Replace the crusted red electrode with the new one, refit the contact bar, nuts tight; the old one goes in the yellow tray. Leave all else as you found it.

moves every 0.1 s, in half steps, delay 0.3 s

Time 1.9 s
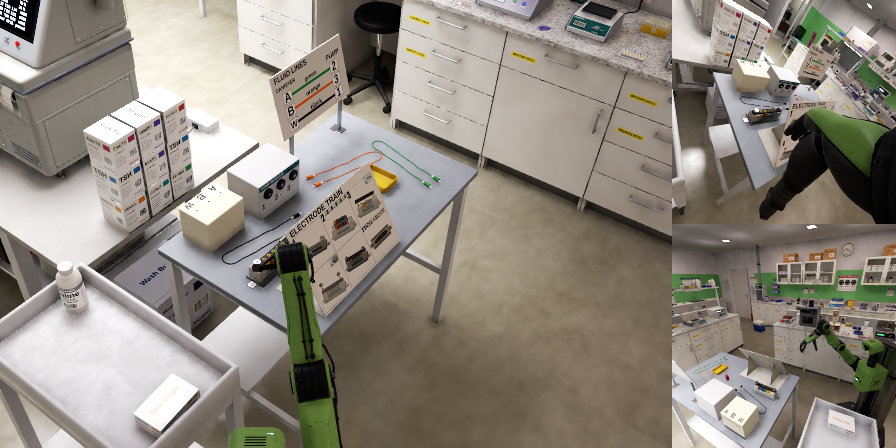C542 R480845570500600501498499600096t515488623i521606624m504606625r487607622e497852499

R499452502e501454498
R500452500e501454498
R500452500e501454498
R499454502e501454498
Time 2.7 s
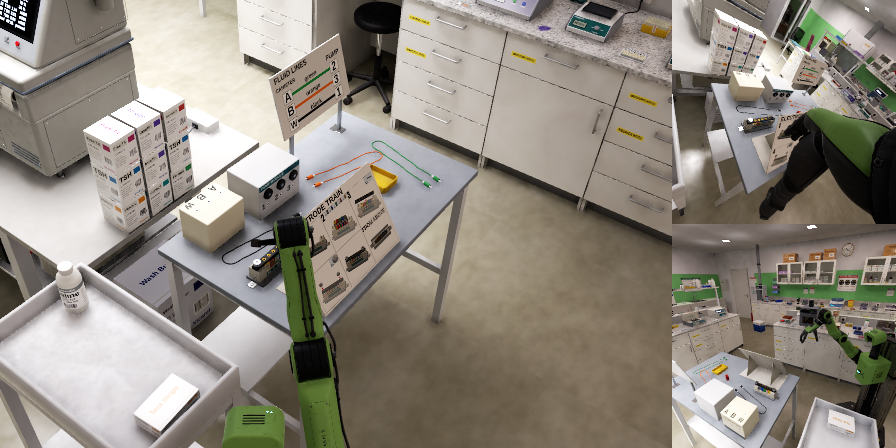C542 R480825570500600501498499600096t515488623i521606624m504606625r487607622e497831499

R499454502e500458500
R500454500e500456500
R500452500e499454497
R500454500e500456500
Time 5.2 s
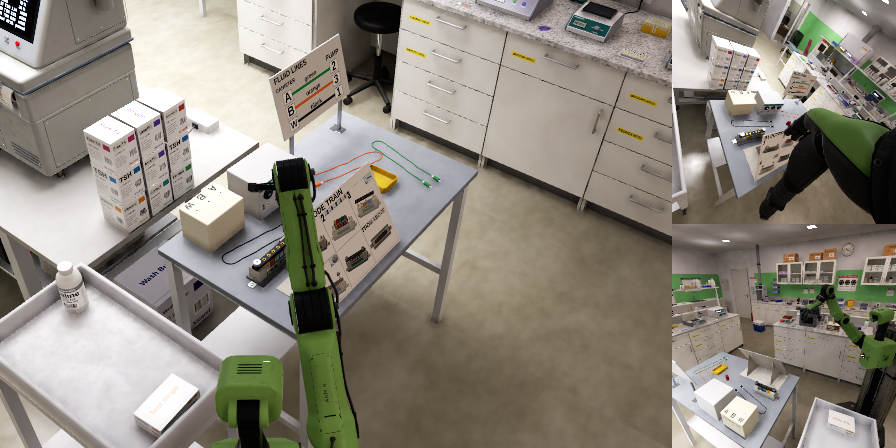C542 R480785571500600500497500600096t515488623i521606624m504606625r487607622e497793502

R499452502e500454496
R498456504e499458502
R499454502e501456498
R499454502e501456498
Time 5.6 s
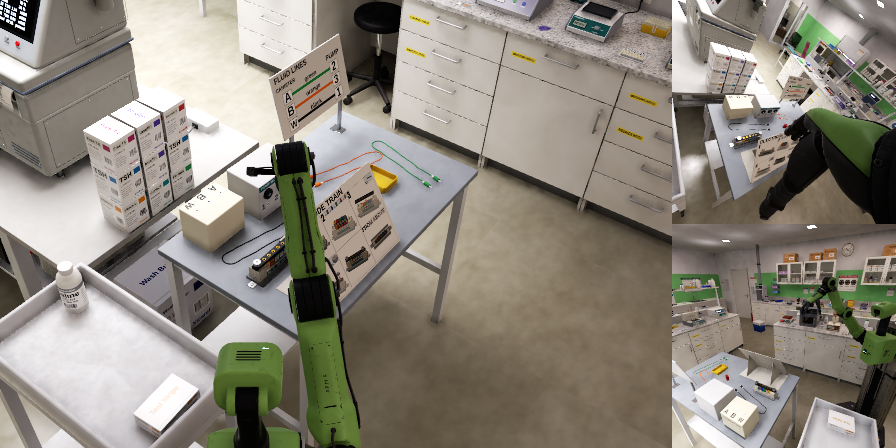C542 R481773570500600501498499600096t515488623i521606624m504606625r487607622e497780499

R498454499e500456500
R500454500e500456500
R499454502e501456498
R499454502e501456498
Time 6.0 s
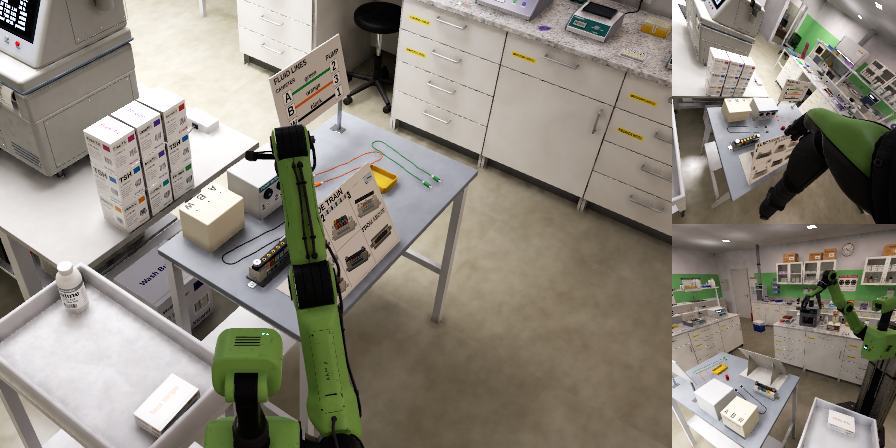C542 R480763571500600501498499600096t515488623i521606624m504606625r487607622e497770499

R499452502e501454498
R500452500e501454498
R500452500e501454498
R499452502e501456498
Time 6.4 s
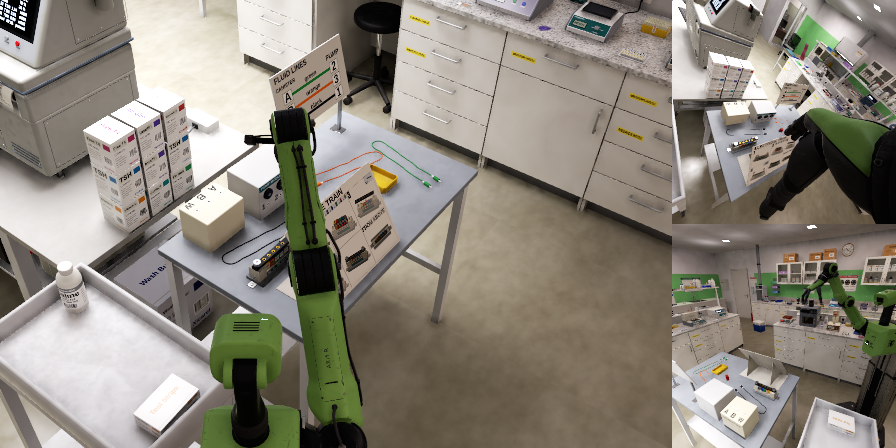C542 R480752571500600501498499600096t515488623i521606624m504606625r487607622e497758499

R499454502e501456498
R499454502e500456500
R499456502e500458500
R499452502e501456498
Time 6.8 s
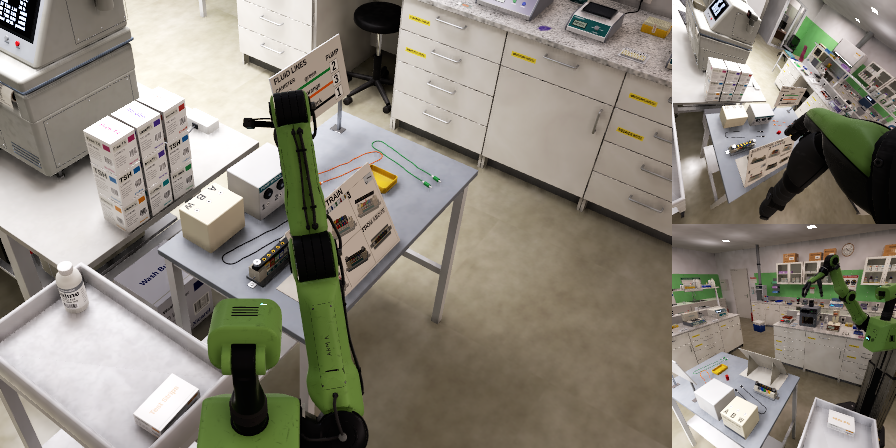C542 R480743571500600501498499600096t515488623i521606624m504606625r487607622e497750499

R500454500e500456500
R500454500e500456500
R499454502e500456500
R499452502e501456498
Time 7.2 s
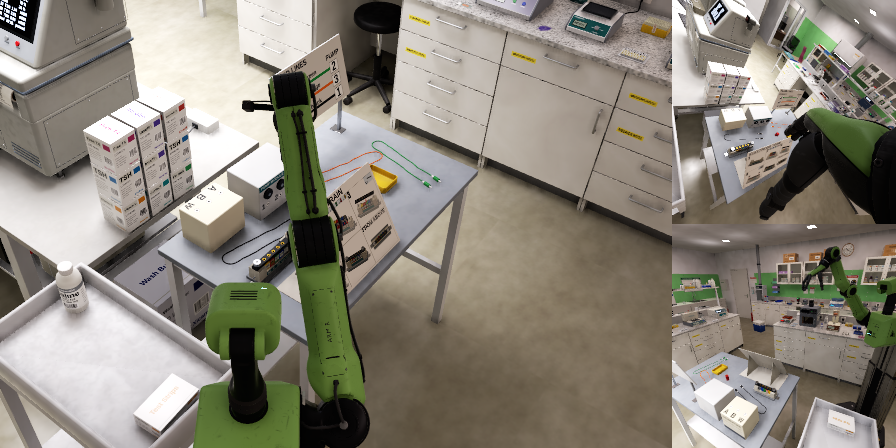C542 R480733571500600501498499600096t515488623i521606624m504606625r487607622e497740499

R499454502e500456500
R498454499e500456500
R498456499e500458500
R499458502e499464506
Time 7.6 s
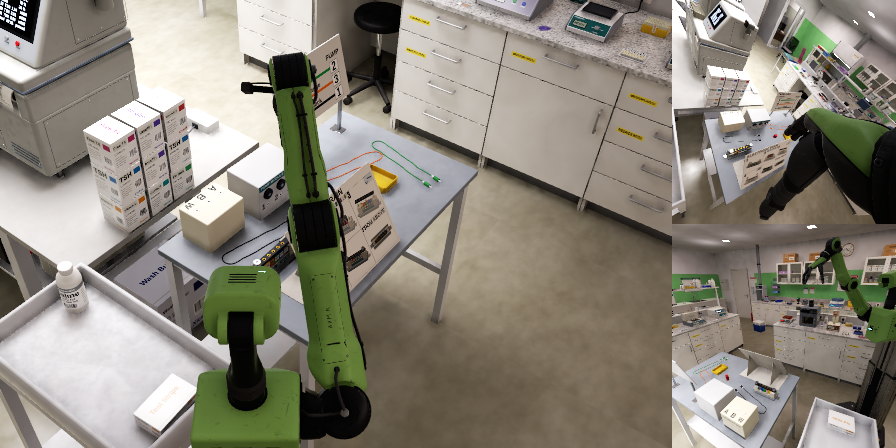C542 R480723571500600501498499600096t515488623i521606624m504606625r487607622e497730499

R499464502e500478520
R500474500e500484515
R502482501e500484504
R501490498e500488500
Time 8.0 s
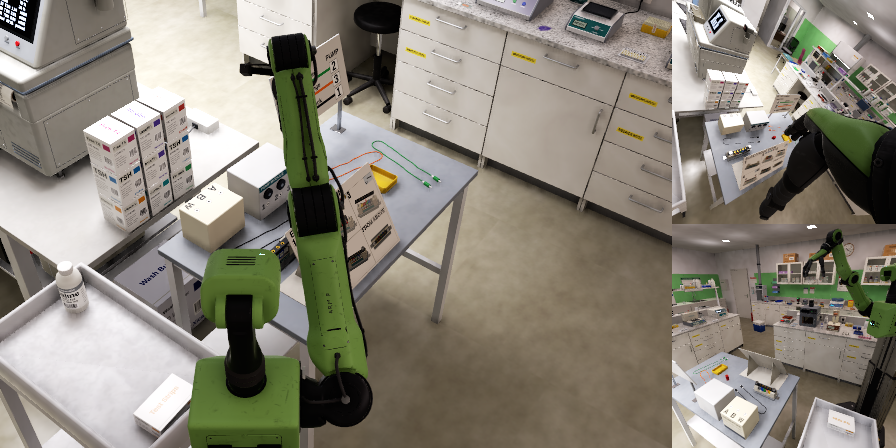C542 R480714571500600500498500600096t515488623i521606624m504606625r487607622e497721500

R499494497e500494500
Re500498500
hold
hold
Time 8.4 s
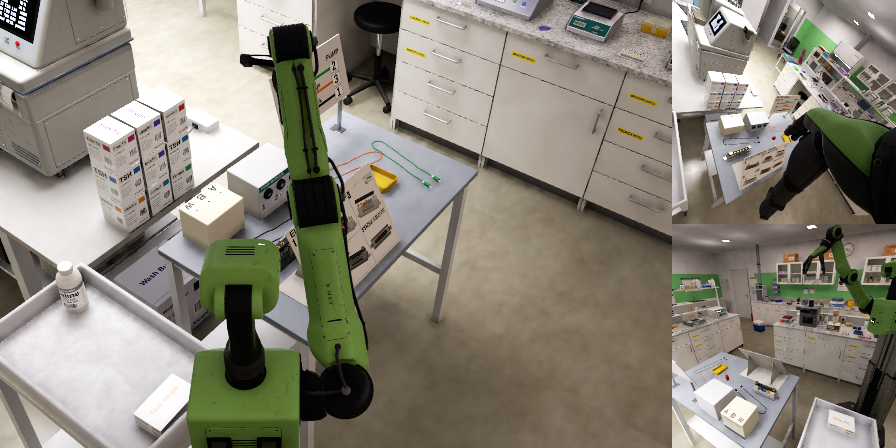C542 R480711571500600500497500600096t515488623i521606624m504606625r487607622e497718502

B500500499
B499500493
B498500482
B496500470
R506498496 B494500460
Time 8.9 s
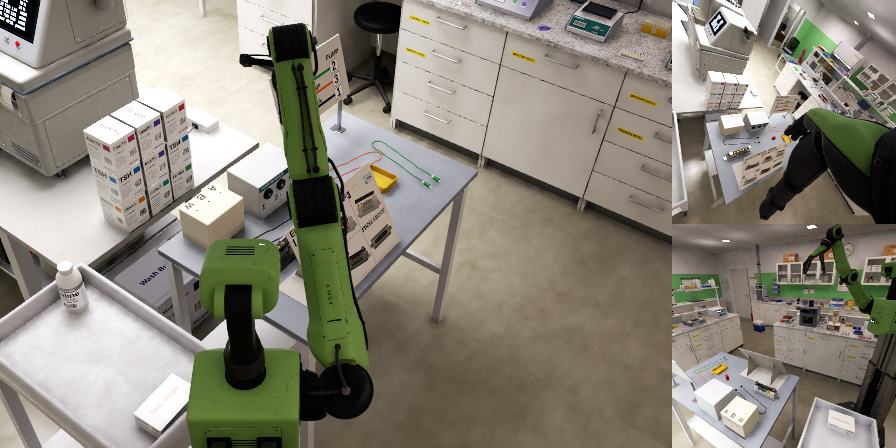C542 R480711571500600500497500600096t515488623i521606624m504606625r487607622e497718502

B493500451
B492500442
R503500499 B491501435
B491501430
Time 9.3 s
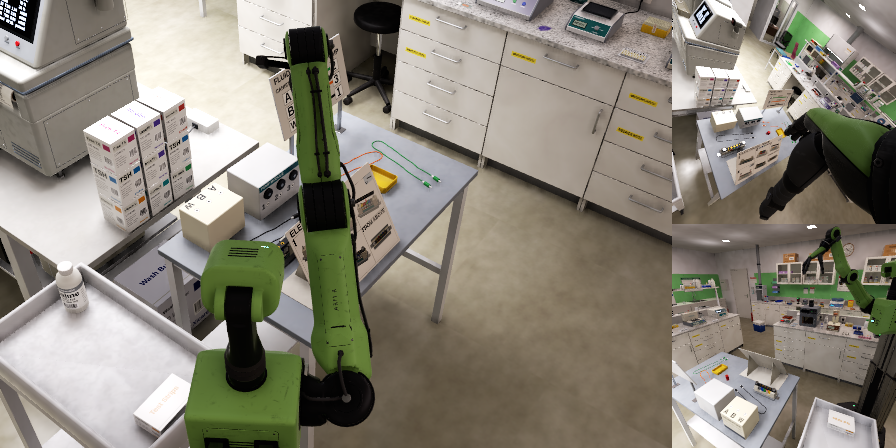C542 R495711567500600500507500600096t515488623i521606624m504606625r487607622e507718496

B490501426
B490501423
R499498497 B490501422
B490501424
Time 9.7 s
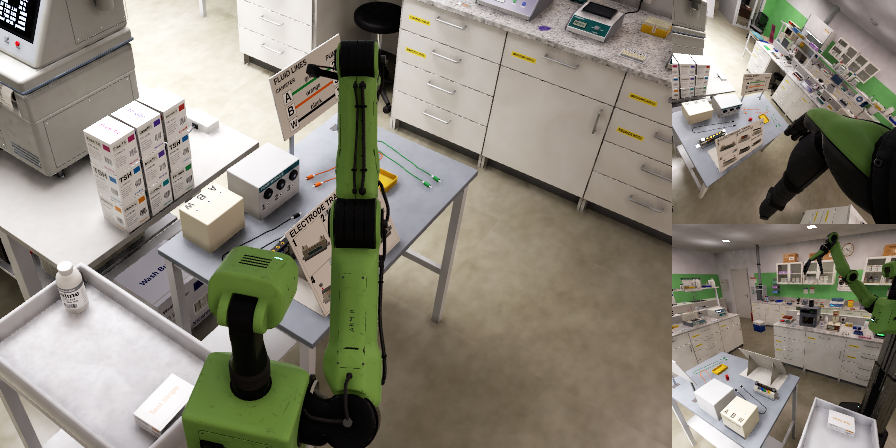C542 R521711557500600500525500597096t515488623i521606624m504606625r487607622e518718487

B489501426
B490501429
B491501435
B492501442
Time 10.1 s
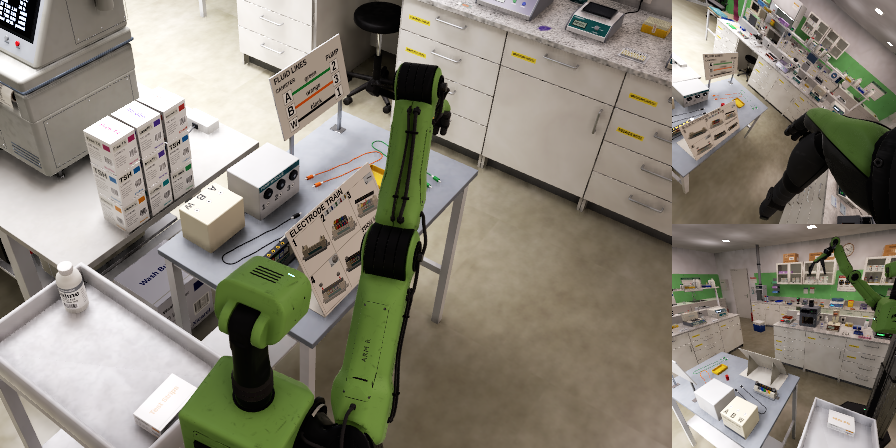C542 R551711536500600500547500588096t515488623i521606624m504606625r487607622e531718469

B493500450
R498500504 B495500459
B496500469
R498500506 B497500480
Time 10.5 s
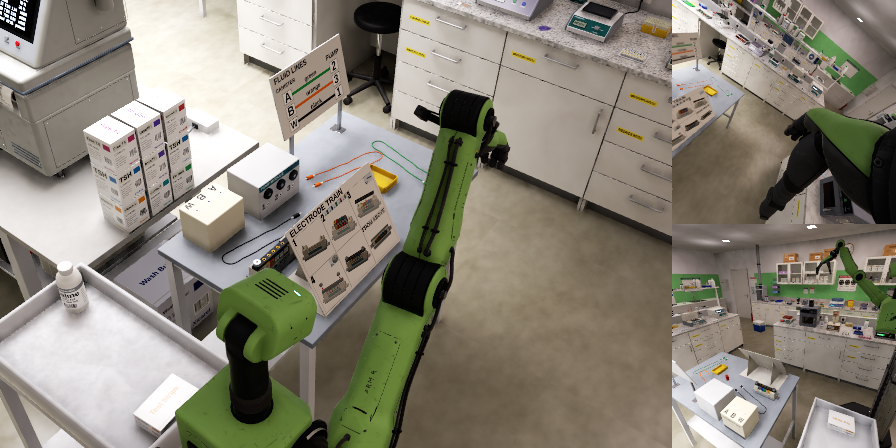C542 R572710513500600500564500577096t515488623i521606624m504606625r487607622e539718452

B499500491
R496500505 B503500499
B508500502
B515500503
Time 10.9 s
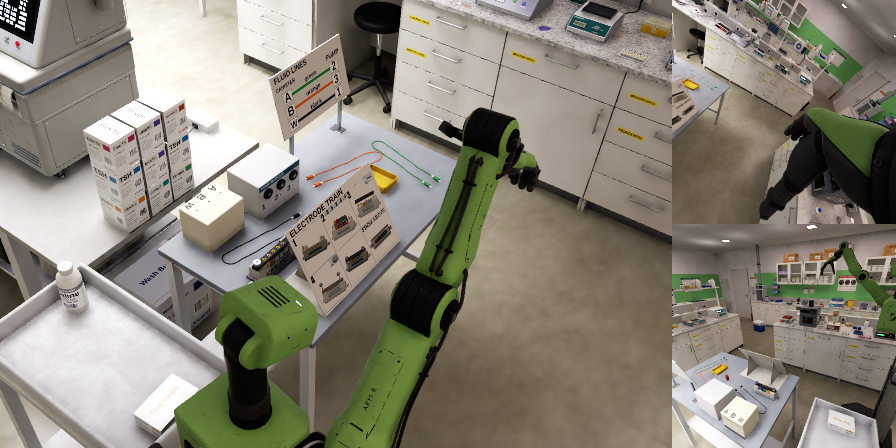C542 R581711501500600500571500570096t515488623i521606624m504606625r487607622e542718443

B522500504
B528500505
B534500506
B540501507
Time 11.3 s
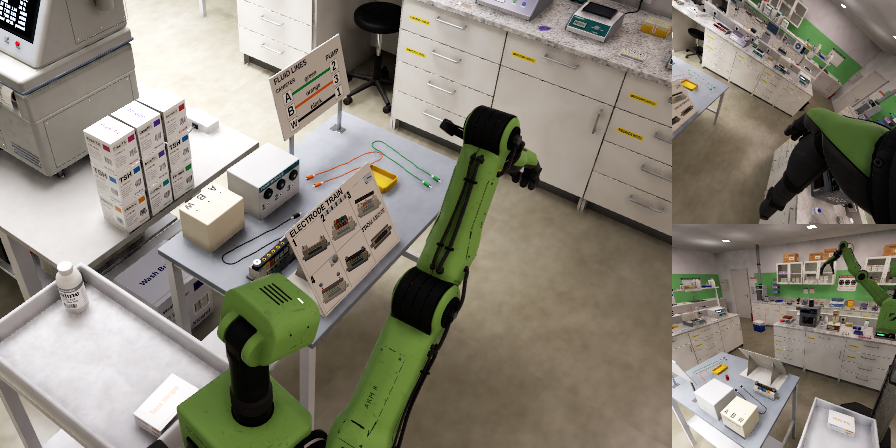C542 R582710504500600500571500570096t515488623i521606624m504606625r487607622e544718445

B546501509
B551501508
B555501508
B559501510
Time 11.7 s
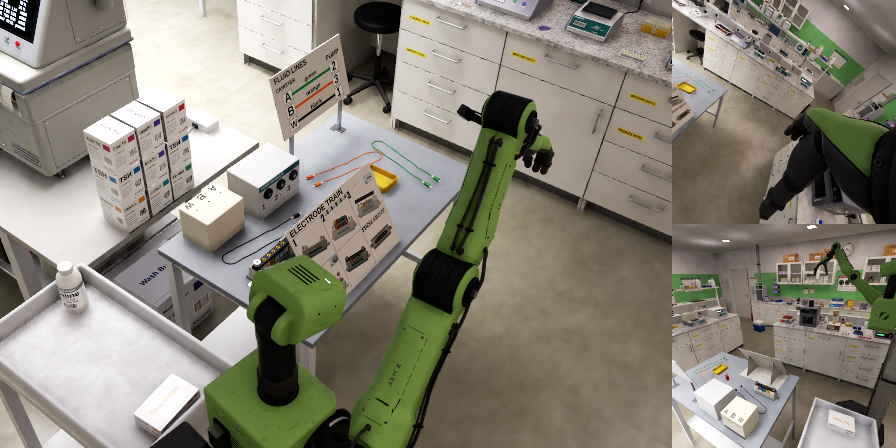C542 R590710516500600500570500572096t515488623i521606624m504606625r487607622e553718457

B562501511
B566501511
B568501512
B570501513
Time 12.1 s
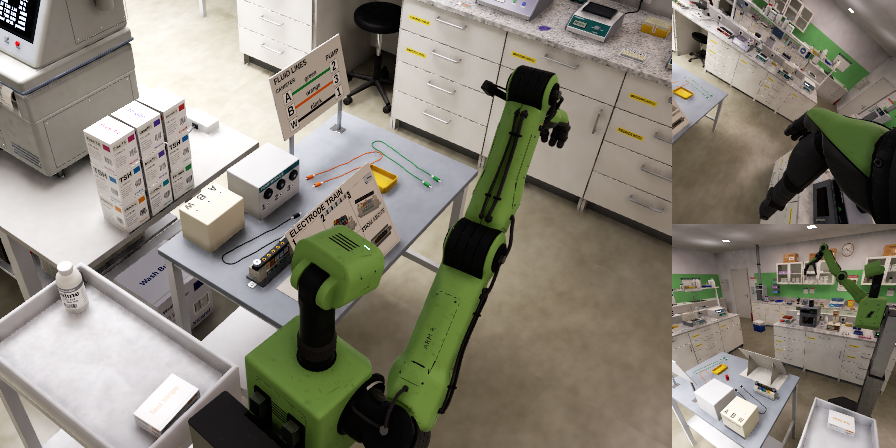C542 R604710538500600500567500574096t515488623i521606624m504606625r487607622e569718477

B571501513
B573501513
B572501513
B571501513
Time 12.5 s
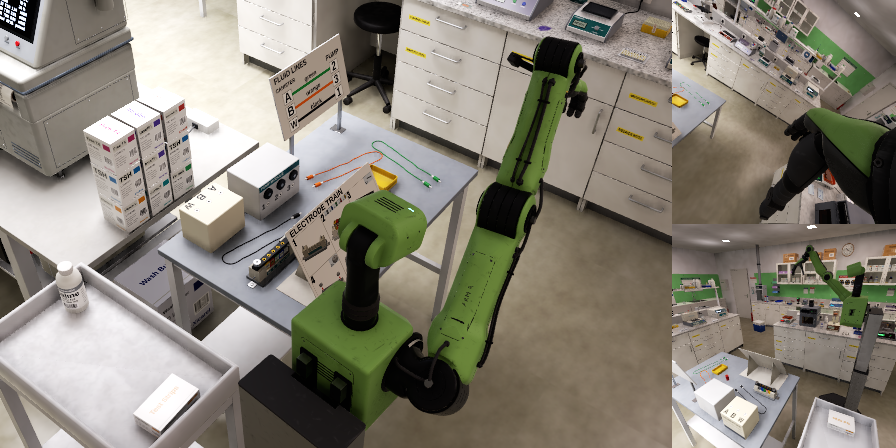C542 R622710568500600500564500577096t515488623i521606624m504606625r487607622e591718509

B570501513
B568501512
B565501512
B562501511
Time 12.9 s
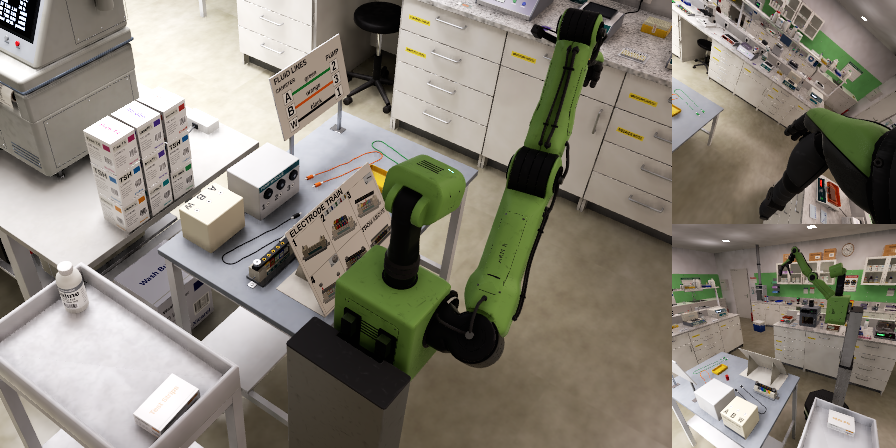C542 R636711594500600500561500579096t515488623i521606624m504606625r487607622e605718530

B558501510
B554500509
B549500508
B544500509
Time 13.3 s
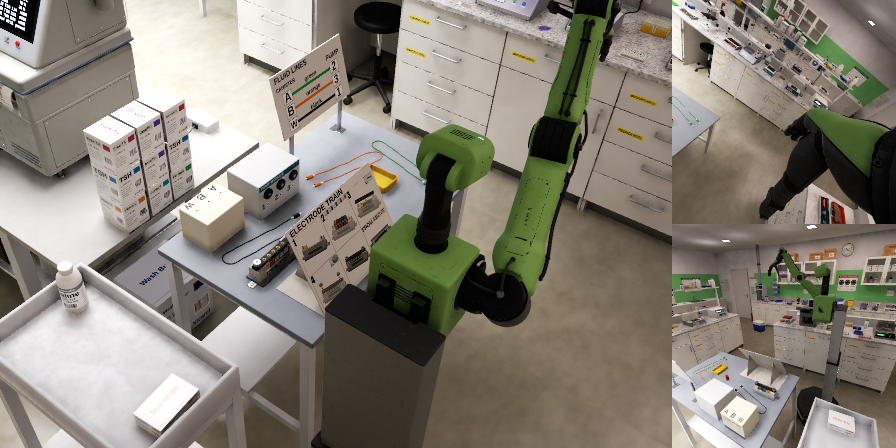C542 R650711624500600500558500582096t515488623i521606624m504606625r487607622e624718562

B538500509
B533500507
B527500505
B520500504
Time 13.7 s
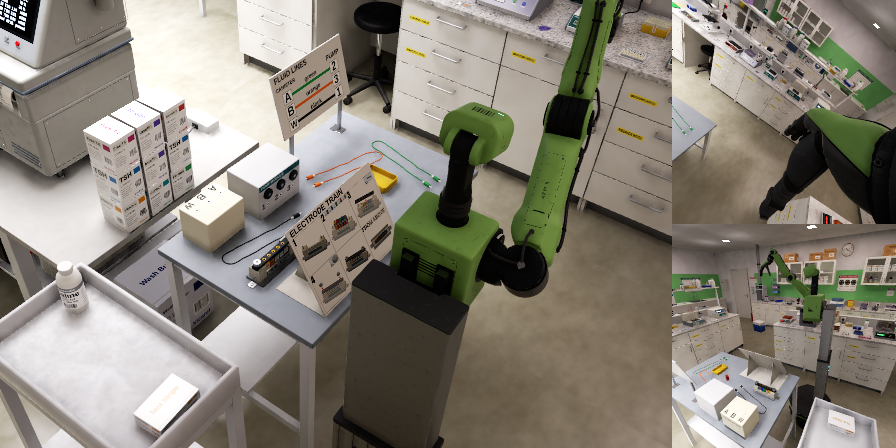C542 R658711642500600500556500583096t515488623i521606624m504606625r487607622e632718576

B513500503
B506500502
B501500503
B499500508
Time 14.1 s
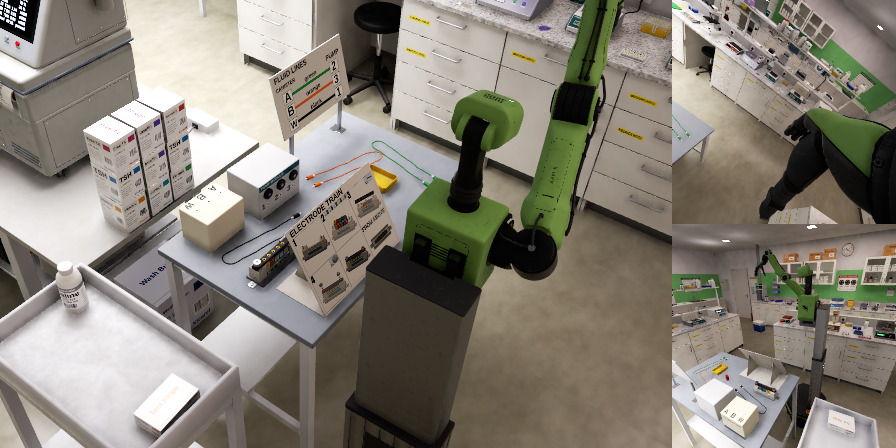C542 R664711655500600500555500584096t515488623i521606624m504606625r487607622e638718588

B499500514
B499500520
B498500526
B498500532
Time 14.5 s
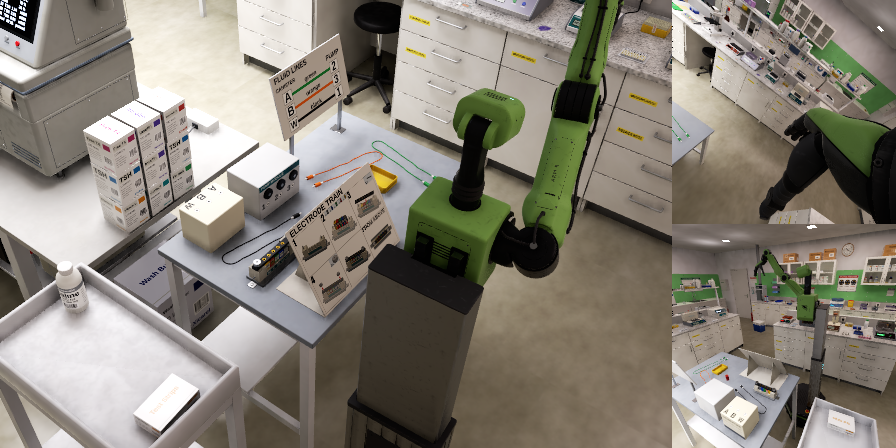C542 R663710655500600500554500584096t515488623i521606624m504606625r487607622e638718589

B498500537
R496498498 B497500542
B496500548
R496500500 B496500553
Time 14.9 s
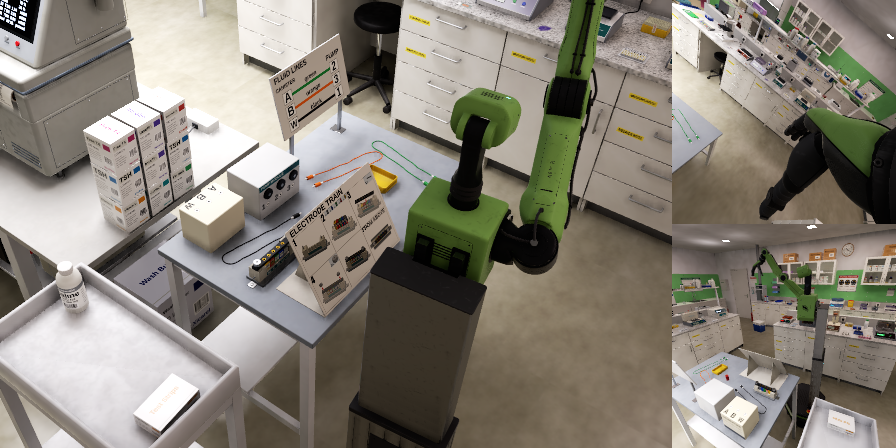C542 R654711661500600500547500588096t515488623i521606624m504606625r487607622e634718593

B496500557
B496500562
B495500566
B495500570
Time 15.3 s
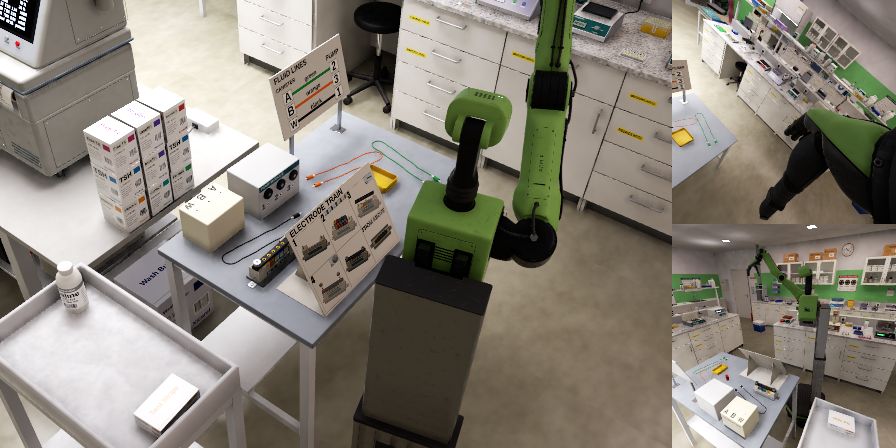C542 R634711670500600500534500594096t515488623i521606624m504606625r487607622e624718601

B495500573
B495500576
B494500578
B494500581
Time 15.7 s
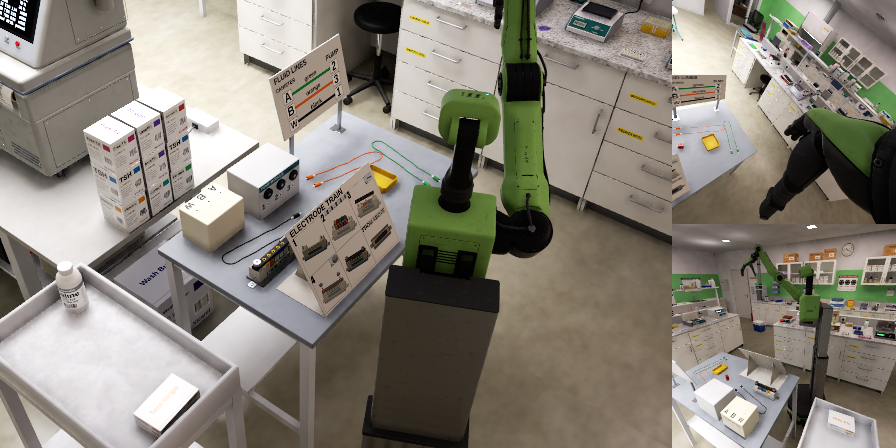C542 R601711679500600500512500599096t515488623i521606624m504606625r487607622e605718610

B494500583
B494500585
B494500585
R498500499 B494500585
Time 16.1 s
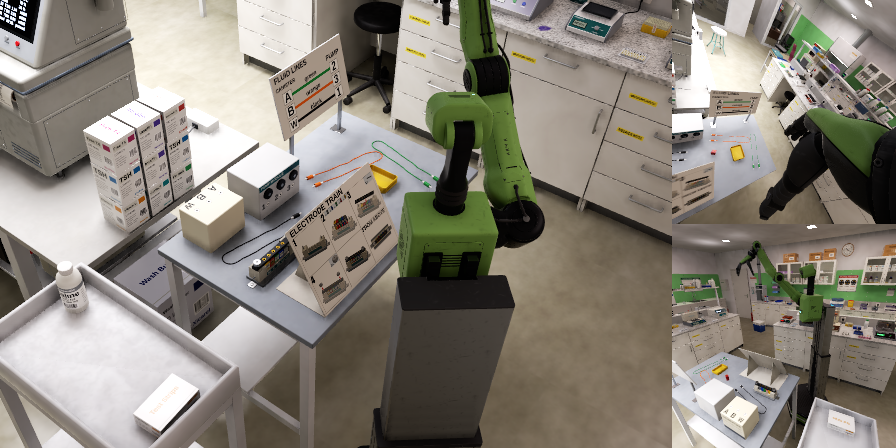C542 R565711680500600500488500599096t515488623i521606624m504606625r487607622e585718614

B494500586
B494500585
B494500584
B494500582
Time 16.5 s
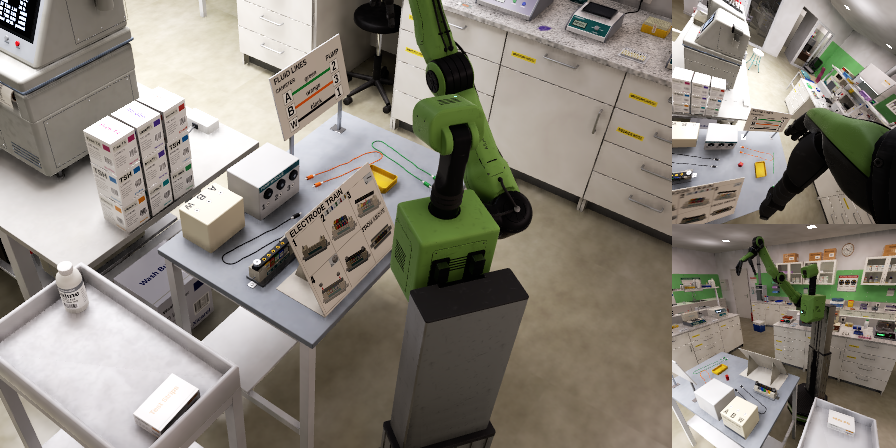C542 R532711673500600500466500594096t515488623i521606624m504606625r487607622e569718613

B494500580
B494500578
B494500575
B495500571
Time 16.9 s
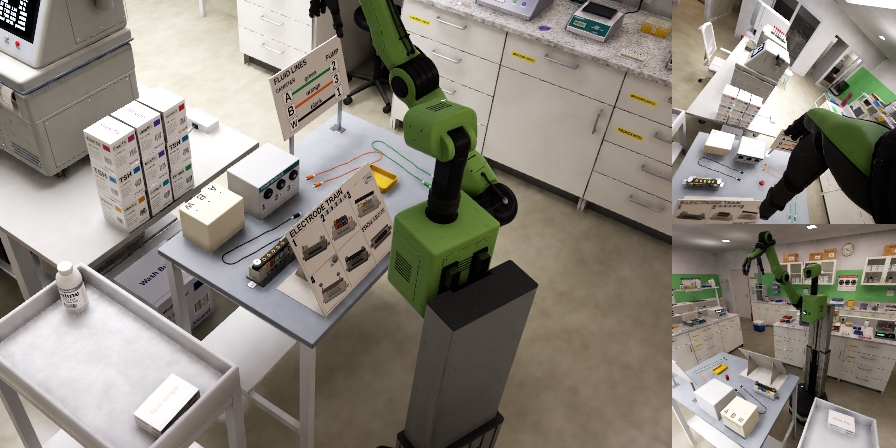C542 R498711657500600500443500582096t515488623i521606624m504606625r487607622e549718608

B495500567
R502500501 B495500563
B496500559
B496500554
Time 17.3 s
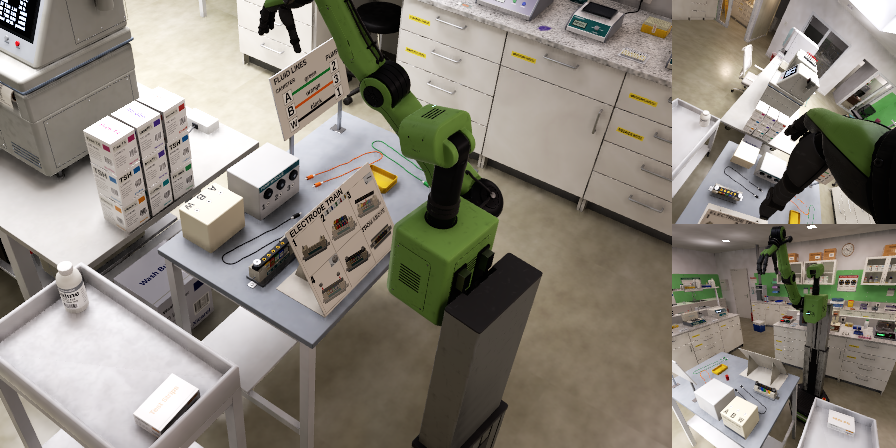C542 R471711635500600500426500568096t515488623i521606624m504606625r487607622e533718599

B496500549
B497500543
R502498501 B497500538
B497500531
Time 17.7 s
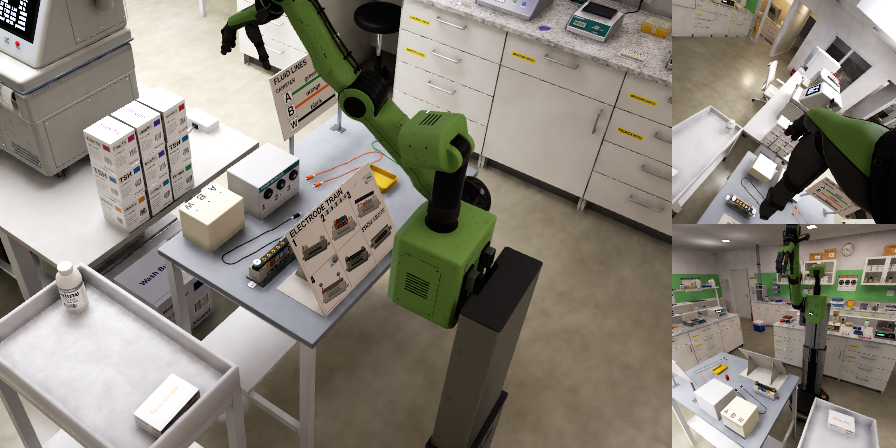C542 R455711614500600500415500553096t515488623i521606624m504606625r487607622e521718590

B498500526
B499500520
R501500503 B499500513
B499500507
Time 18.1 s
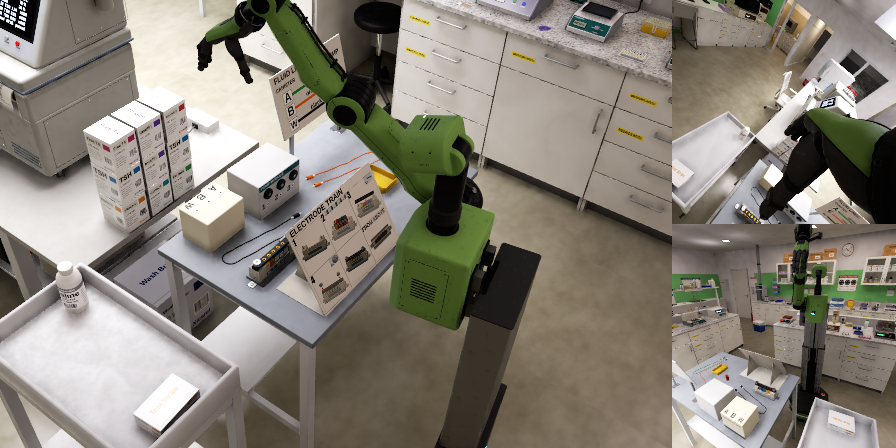C542 R446711598500600500410500543096t515488623i521606624m504606625r487607622e515718583

hold
hold
R502500501
hold
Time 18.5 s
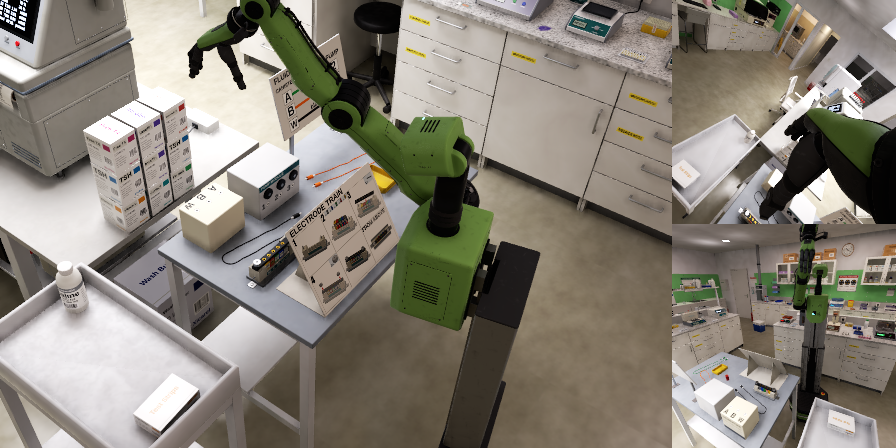C542 R443711593500600500408500538096t515488623i521606624m504606625r487607622e513718580

hold
hold
hold
R490514513502496501500t500503501i500497501m500497500r500497500
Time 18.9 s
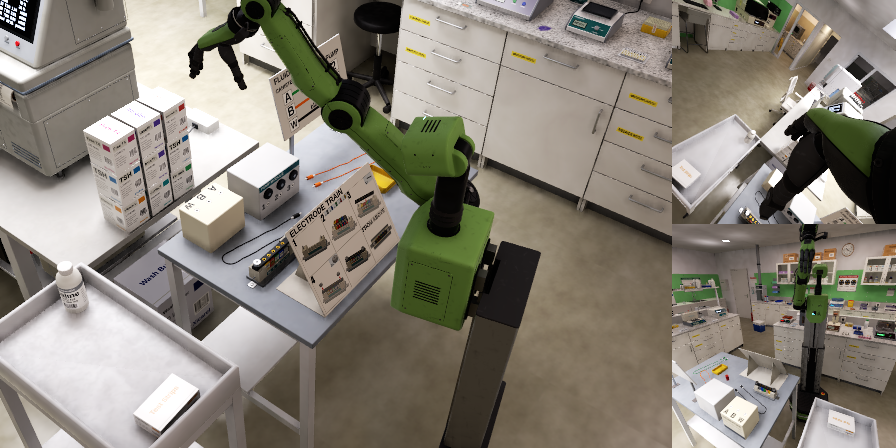C542 R443711593500600500408500538096t515488623i521606624m504606625r487607622e512718580

R477534527504492502500t500507502i500496501m500498500
R462562547505488504500t500525505i499486504m500492501r500497500
R456584562508484508500t500507501i500495501m500497500r500496500
R463596565511484509500t500518502i500488502m500493500
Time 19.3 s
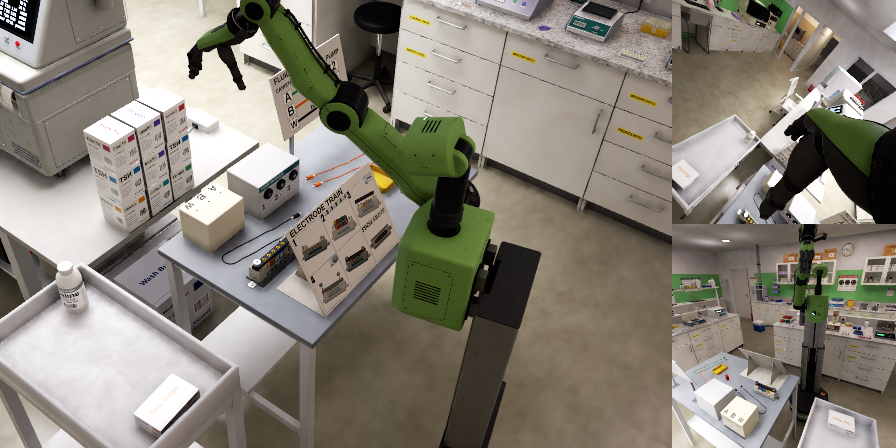C542 R441714595499600501407499536096t515491624i521603625m504604625r488604622e509722582

R476598560513486510500t500494499i500505499m500500499r500495500
R494602554514492513500t500490498i500511498m500499500r500499500
R509606550513496514500t500489497i500508497m500496500r500495500
R521612546512498512500t500495498i500500498
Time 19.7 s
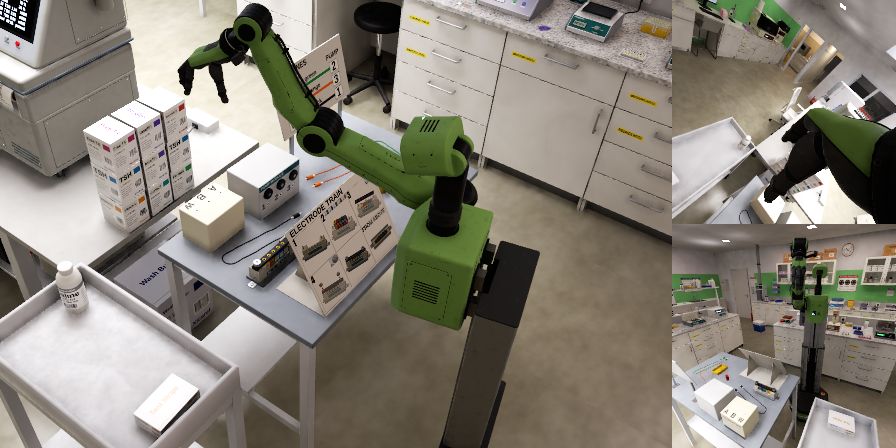C542 R433734609492599509404490524071t515508627i521589628m504598625r488600622e497750592

R531614544511502509500t500502499m500495500r500495500
R539614541510506507500i500496500m500496500r500496500
R548612536509508504500t500506500i500494500m500495500r500495500
R554610532507508499500t500504500m500495500r500495500
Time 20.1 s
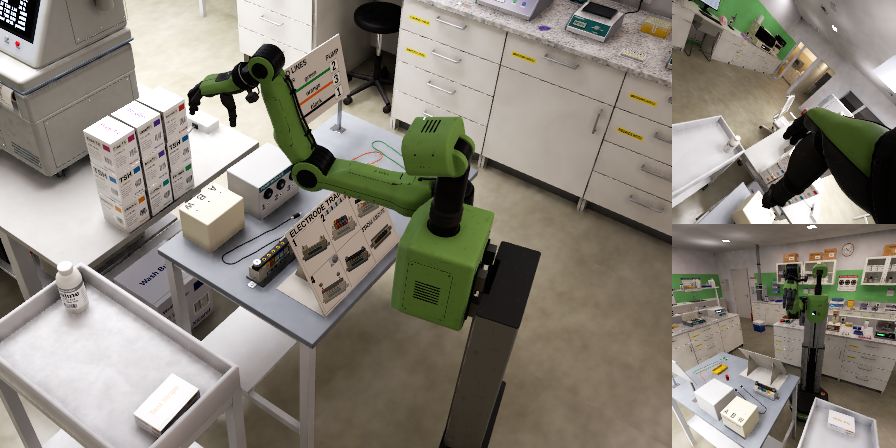C542 R435755618482597517405479521084t515497625i521597625m504595625r488595622e495774598

R557606529504510495500t500504500i500495500m500495500r500495500
R560606528502512494500t500504500i500495500
R561606526501512492500i500495500m500496500r500496500
R561604526501512487500t500504500i500495500m500496500r500496500
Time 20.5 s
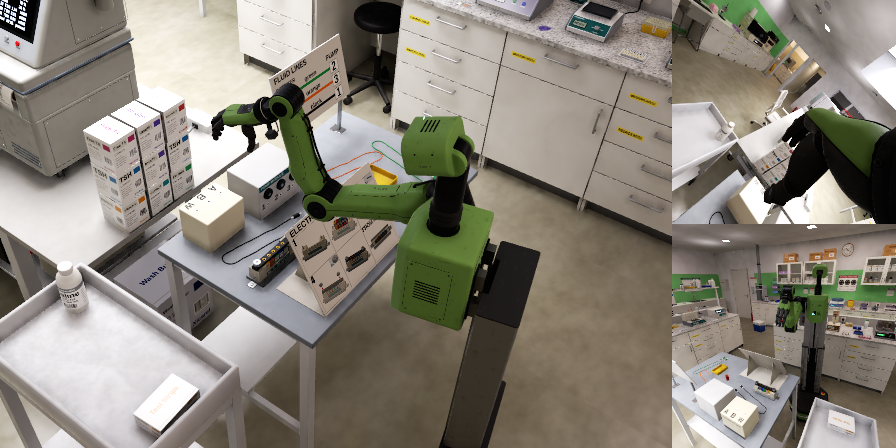C542 R446780626481595524406475525073t515502625i521591625m504589625r488590622e503803602

R561604524500514485500t500504500i500496500
R563604525496516483500
R564602523495516481500t500504500
R564602523494516478500t500510500i500494500m500496500
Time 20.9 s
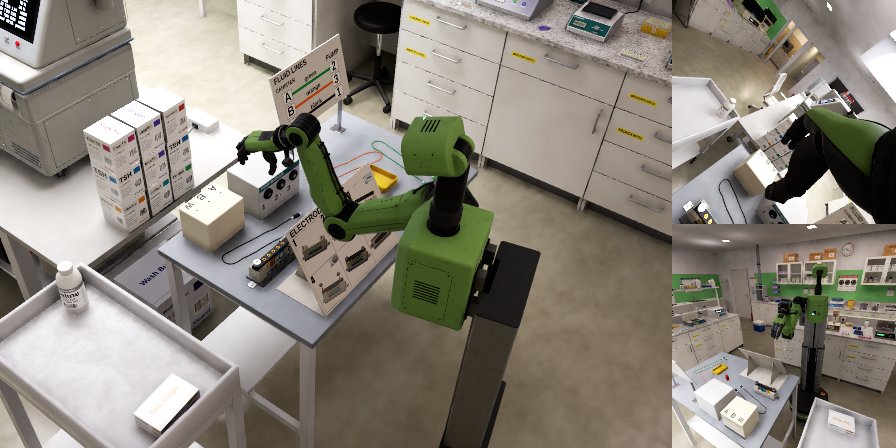C542 R459803632490596527408481533063t515506625i521585625m504584625r488585622e516823605

R564602523493516475500t500501500i501500500m500499500
R562600523491518474500t500499500
R563596521491518474500i500503500m500502500
R554576517492516479500
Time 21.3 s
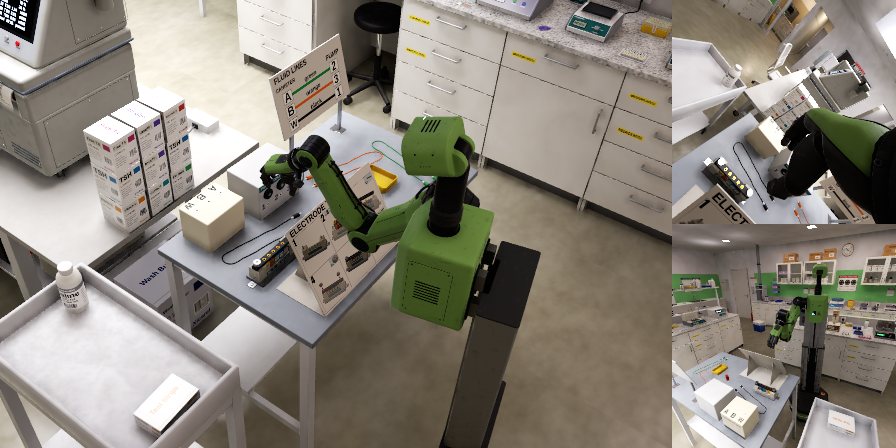C542 R474826637508597524411496545053t515513625i521580625m504582625r488584622e533837607

R539552510494512484500
R520528504498506490500
hold
R500500500
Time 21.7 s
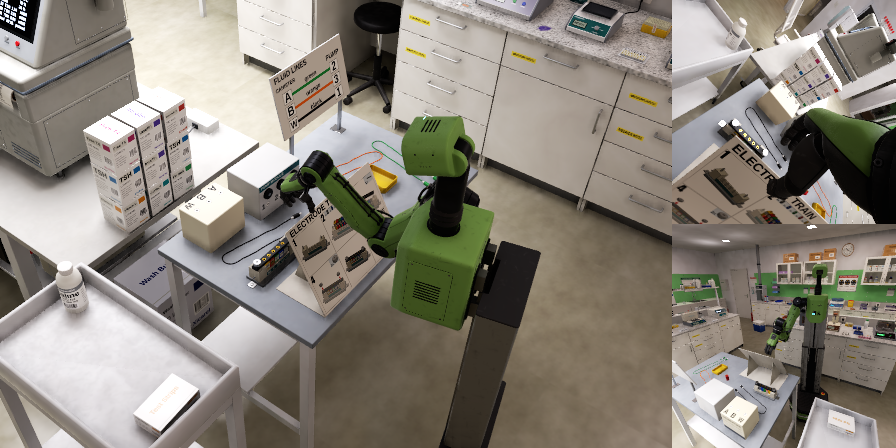C542 R487845641527595516418514556057t515511625i521583625m504583625r488584622e547843609

hold
hold
hold
hold
hold
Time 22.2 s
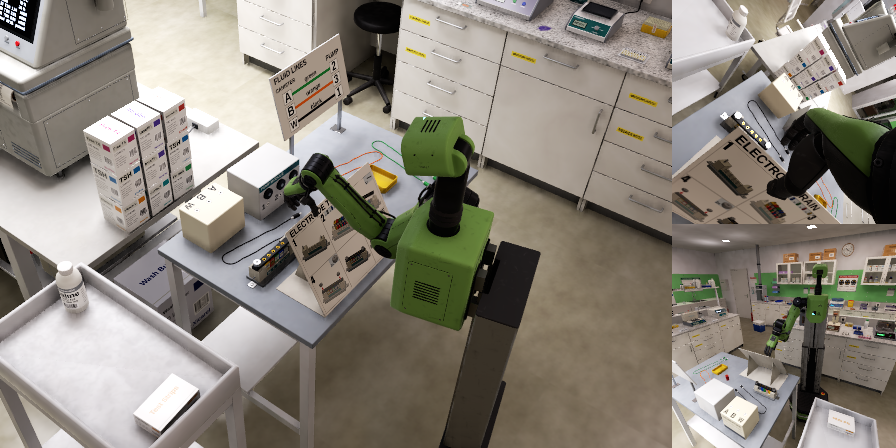C542 R489847642529594515419516557057t515510625i521583625m504583625r488584622e549844609

hold
R497516503497502497500t500502500i500497500m500497500r500498500
R493534506495504496500t500505500i500495500m500495500r500495500
R493544506495504496500i500495500m500495500
R497544503496502498500t500504500i500495500m500495500r500495500
R500540500t500504500r500496500
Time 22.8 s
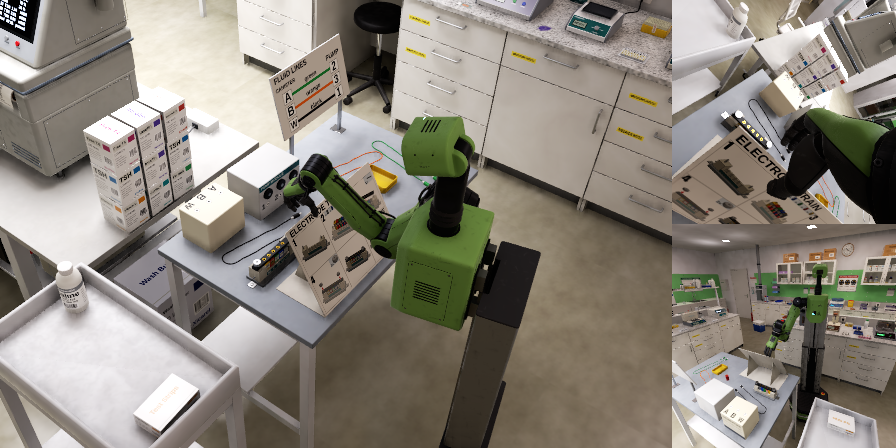C542 R489849642531594513420518557055t515511625i521581625m504582625r488583622e549844609

R500534500i500499500m500499500
R500518500t500508498i500496499m500498499
Rt500502500i500498500m500499500
R498500499500500500500i501500500
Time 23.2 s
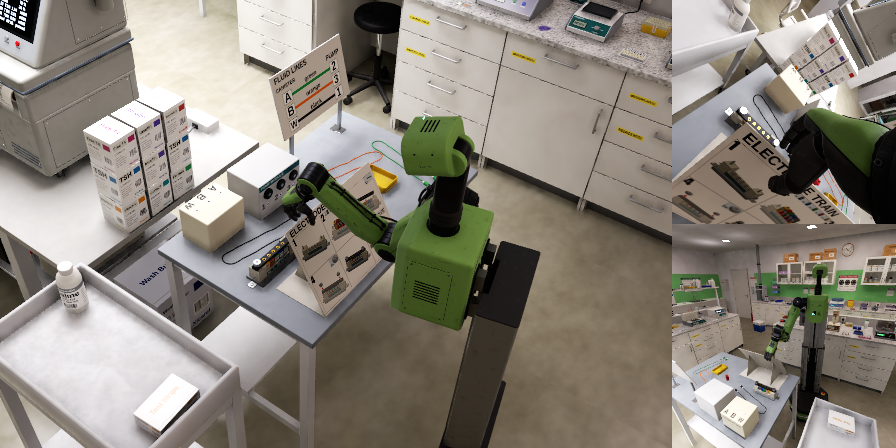C542 R488859643532594510421521558044t515517625i521576625m504576625r488577622e552846607

Rt500502501i500498501m500497501r500496500
Rt500504500i500496500m500495500r500495500
R501500498t500505500i500495500m500495500r500495500
Rt500505500i500494500m500494500r500495500
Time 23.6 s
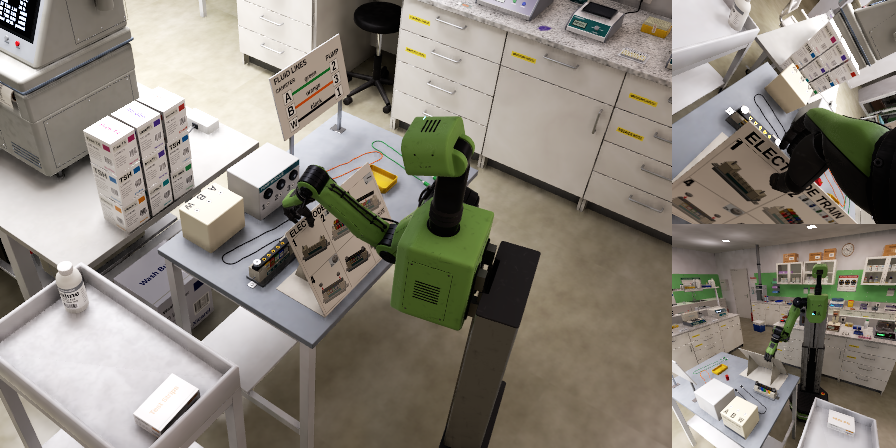C542 R488860643532594510421521558040t515520625i521574625m504575625r488576622e552846607

Rt500505500i500495500m500495500r500495500
Rt500505500i500495500m500494500r500495500
Rt500505500i500495500m500494500r500495500
Rt500505500i500495500m500494500r500495500
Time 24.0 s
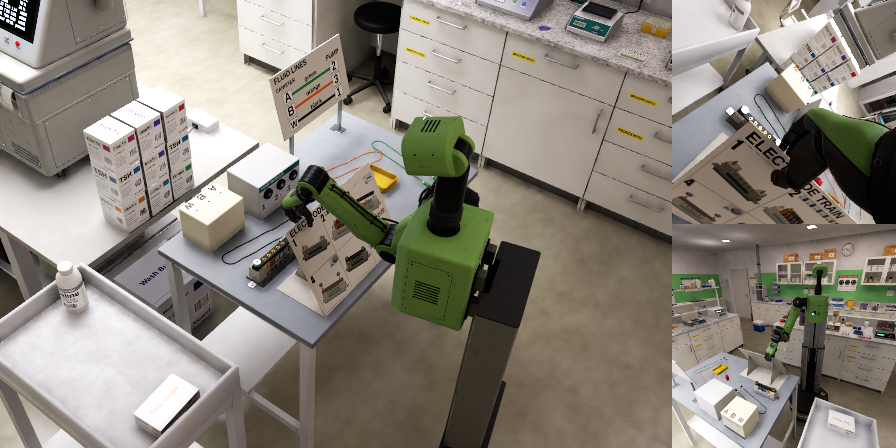C542 R488860643532594510421521558026t515526625i521567626m504567626r488569622e552846607

Rt500505500i500495500m500494500r500495500
Rt500505500i500494500m500494500r500495500
Rt500505500i500495500m500494500r500495500
Rt499505500i500494500m500494500r500495500
